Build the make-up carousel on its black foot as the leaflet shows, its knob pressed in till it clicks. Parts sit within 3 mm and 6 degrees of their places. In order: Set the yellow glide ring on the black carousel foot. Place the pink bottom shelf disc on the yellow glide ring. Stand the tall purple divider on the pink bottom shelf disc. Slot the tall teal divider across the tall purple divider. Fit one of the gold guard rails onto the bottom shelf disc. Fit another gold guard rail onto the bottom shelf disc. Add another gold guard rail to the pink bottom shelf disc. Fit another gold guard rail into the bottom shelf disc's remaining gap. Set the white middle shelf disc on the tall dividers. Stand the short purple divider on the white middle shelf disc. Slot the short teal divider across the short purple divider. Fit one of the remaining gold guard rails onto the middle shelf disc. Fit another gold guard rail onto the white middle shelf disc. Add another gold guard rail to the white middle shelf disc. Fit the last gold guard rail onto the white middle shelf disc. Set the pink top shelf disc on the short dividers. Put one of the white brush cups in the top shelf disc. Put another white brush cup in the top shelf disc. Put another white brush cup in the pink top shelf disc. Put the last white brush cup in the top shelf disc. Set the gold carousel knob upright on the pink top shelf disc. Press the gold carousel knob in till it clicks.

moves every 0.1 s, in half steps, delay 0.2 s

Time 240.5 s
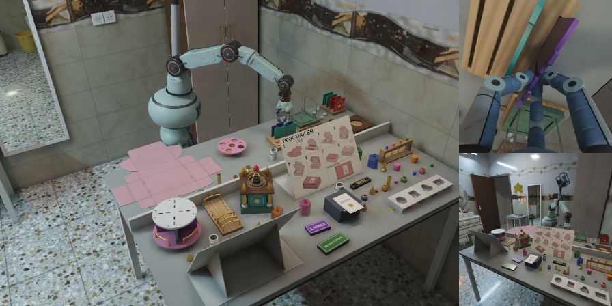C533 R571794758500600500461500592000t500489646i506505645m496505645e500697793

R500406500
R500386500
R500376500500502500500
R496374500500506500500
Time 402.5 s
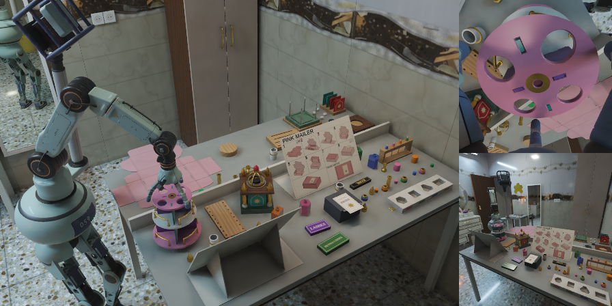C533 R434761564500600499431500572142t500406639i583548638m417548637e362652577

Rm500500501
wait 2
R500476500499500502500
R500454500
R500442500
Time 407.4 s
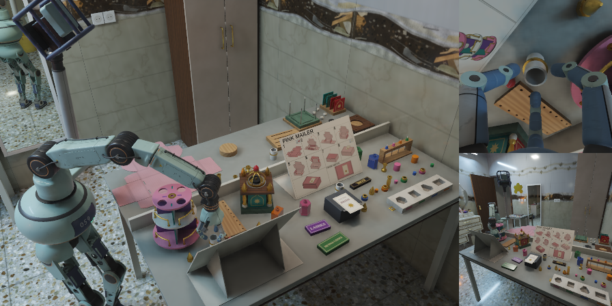C533 R474799544500600500431500572049t500468647i528516647m472516647e396703565

hold
hold
Rt500505500i496498500m504498500
hold
Rt500505500i496497500m504498500
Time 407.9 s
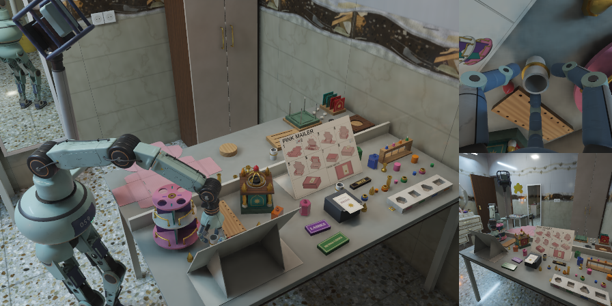C533 R474802544500600500431500572049t500468647i528516647m472516647e396705565

Rt500505500i496497500m504497500
Rt500505500i496497500m504497500
Rt500505500i495498500m504497500
Rt500501500i498499500m505498500
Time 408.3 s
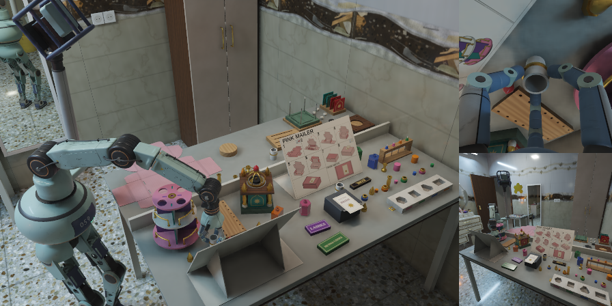C533 R474802544500600500431500572036t500475647i523513647m477513647e396705565

Rt500501499i498499499m502499499
Rt500505498i493496497m507497497
Rt500510496i487493494m511494494
Rt500512495i485491493m514492493
Rt500511496
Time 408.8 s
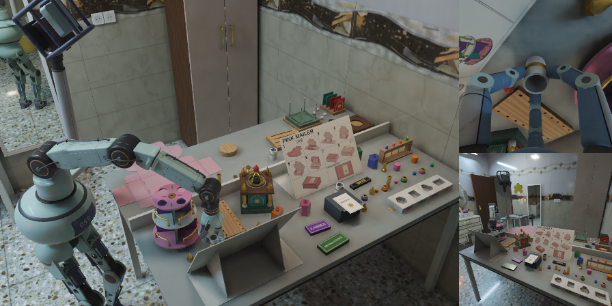C533 R474802544500600500431500572032t500476646i522512647m479512647e396705565

Rm513493494
hold
hold
R500472500
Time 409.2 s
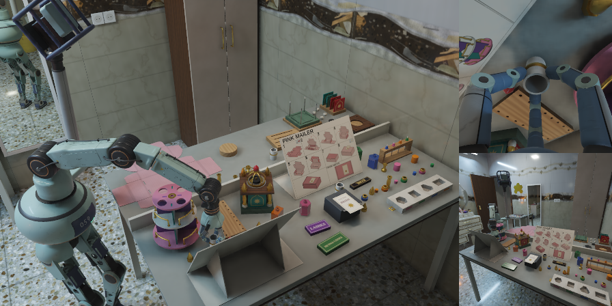C533 R474802544500600500431500572030t500478646i521512646m480511646e396705565

R500440500
R500410500
R500390500
R497378501
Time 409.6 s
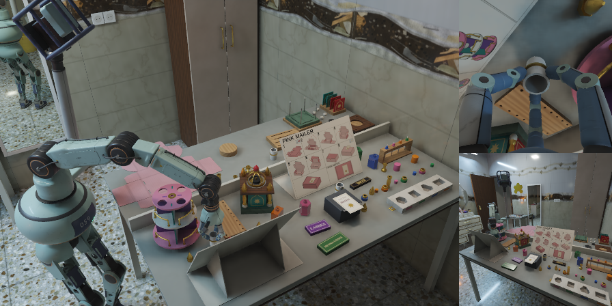C533 R474796544500600500431500572030t500478646i521512646m480511646e395701565

R494370503
R483370506
R474374510
R464380515
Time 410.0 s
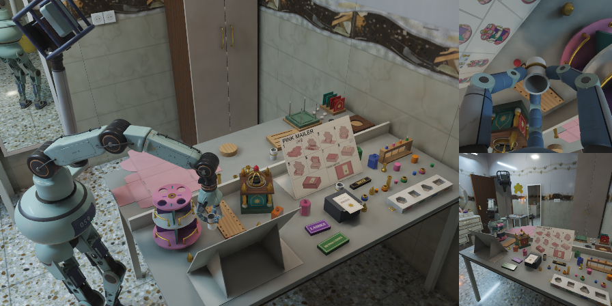C533 R473769545500600500431501572030t500478646i521512646m480511646e391688566

R454390518
R438420525
R425448532
R425472532
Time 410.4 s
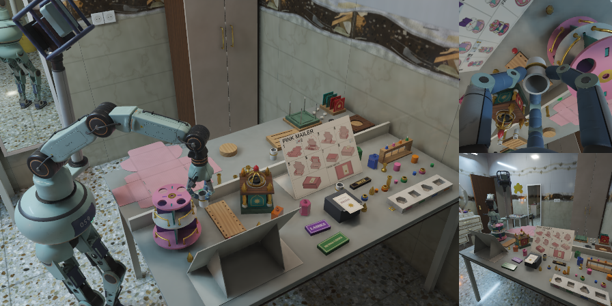C533 R465743547501600500431501572030t500478646i521512646m480511646e381671569

R433486526
R447492521
R462494515
R479498509
